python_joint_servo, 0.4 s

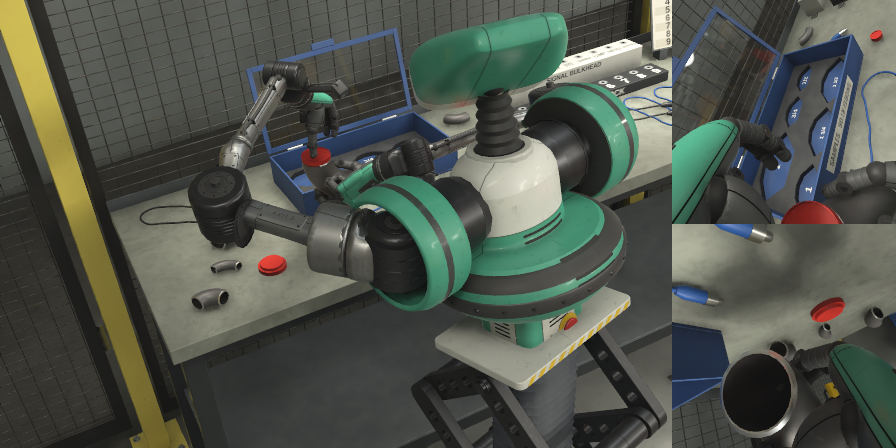R joints 75 46 -84 129 13 -56 -60, 521 -14 141, 100 6 2, -3 70 -71, 48, tips 17 19 124, 26 80 125, 6 84 126, -10 43 55, -22 42 50. L joints 103 31 -79 91 92 -65 -1, 539 -21 219, 6 0 -100, -47 88 -3, 72, tips 14 -1 124, 24 -88 126, 6 -89 125, -10 -41 66, -21 -39 60. Torso joints 237. Base. Camera -673 829 977, 68 -48 -55, -63 -77 -11
right.servo_j([1.317, 0.801, -1.466, 2.258, 0.232, -0.977, -1.047])
right.gripper.move(0.048)
right.move_thumb(0.017, 0.019, 0.124)
right.move_index(0.026, 0.080, 0.125)
right.move_middle(0.006, 0.084, 0.126)
right.move_ring(-0.010, 0.043, 0.055)
right.move_little(-0.022, 0.042, 0.050)
left.servo_j([1.791, 0.534, -1.375, 1.592, 1.607, -1.135, -0.017])
left.gripper.move(0.072)
left.move_thumb(0.014, -0.001, 0.124)
left.move_index(0.024, -0.088, 0.126)
left.move_middle(0.006, -0.089, 0.125)
left.move_ring(-0.010, -0.041, 0.066)
left.move_little(-0.021, -0.039, 0.060)
torso.move(0.237)
base.move(0.000, 0.000, 0.000)

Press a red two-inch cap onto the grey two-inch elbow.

right.servo_j([1.320, 0.802, -1.462, 2.263, 0.235, -0.977, -1.048])
right.gripper.move(0.032)
right.move_thumb(0.019, 0.054, 0.113)
right.move_index(0.022, 0.060, 0.122)
right.move_middle(0.006, 0.062, 0.120)
left.servo_j([1.750, 0.544, -1.393, 1.614, 1.569, -1.092, -0.011])
left.gripper.move(0.060)
left.move_thumb(0.016, -0.007, 0.125)
